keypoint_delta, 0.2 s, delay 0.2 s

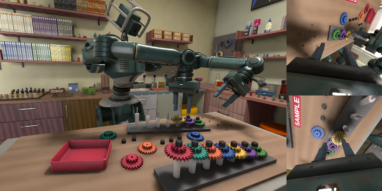R 167 173 562, 1 100 0, -79 1 62, 46. L 357 142 612, -67 74 -9, -74 -67 -7, 60. Base. Camera 278, 0 20 98, 100 -2 0

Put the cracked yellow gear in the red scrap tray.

R491507514499501501499500501 L500500500500501500500501500 B500500500
